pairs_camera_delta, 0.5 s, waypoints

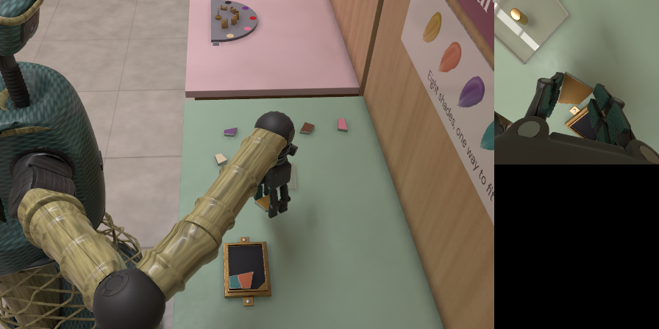R 58 89 1279, 0 70 71, 52 61 -60, 54. Base. Camera 1052, 1 -71 -71

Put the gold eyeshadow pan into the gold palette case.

position x=-58 y=+89 z=-78 rotation rx=+0.2 ry=-35.0 rz=-34.1 grip=-5 | base forward=+1 left=+0 turn_left=+0.0
